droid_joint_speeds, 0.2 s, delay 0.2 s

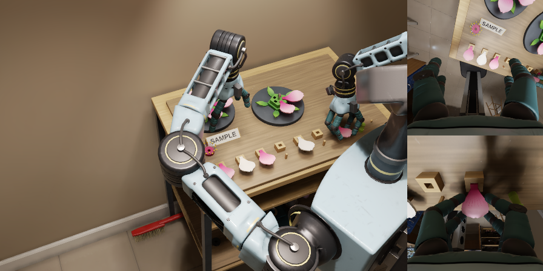R joints -33 113 -1 114 -68 63 -50, 305 -374 50, -31 12 -94, -35 -94 0, 31, tips 19 -24 131, 19 23 131, -19 24 131, -19 -25 131. L joints 97 8 -82 74 -85 101 -23, 487 -20 255, 0 0 -100, 0 -100 0, 112, tips 19 66 131, 19 -66 131, -19 -66 131, -19 66 131. Torso joints 731. Base. Camera -89 569 1132, 48 -43 -76, -67 -74 -1

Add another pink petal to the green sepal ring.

[0.63, 0.04, -0.40, 0.21, 0.04, 0.06, 0.02, 0.86, 0.001, 0.006, -0.003, 0.000, -0.006, -0.006, 0.000, 0.000, 0.000, 0.000, 0.000, 0.000, 0.00, 0.00, 0.00, 0.00, 0.00, 0.00, 0.00, 0.00, 0.000, 0.000, 0.000, 0.000, 0.000, 0.000, 0.000, 0.000, 0.000, 0.000, 0.000, 0.000, 0.000, 0.000, 0.000, 0.00]
